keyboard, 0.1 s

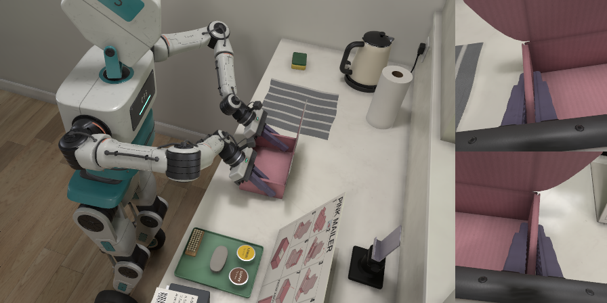R 197 1151 932, 72 66 -20, -28 1 -96, 12. L 260 1152 1147, 81 55 -22, -27 0 -96, 9. Base. Camera 1179, 3 72 69, 100 -4 0

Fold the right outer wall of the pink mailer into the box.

R> d2 r1 k1 l2 x1 L> f2 w1 x7
